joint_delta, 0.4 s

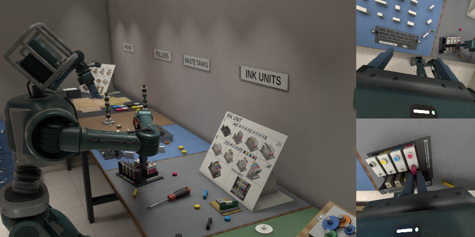R joints 79 16 -85 93 -95 95 64, 414 -8 73, -10 -1 -100, 24 -97 -1, 9. L joints -1 85 47 121 108 -111 35, 313 387 319, 33 -16 -93, -3 -99 16, 110. Torso joints 369. Base. Camera -49 -1510 703, 38 89 -27, 92 -40 -4

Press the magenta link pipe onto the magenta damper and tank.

R480502482495482481494492 L498509495493502507497500 T498 B500500500
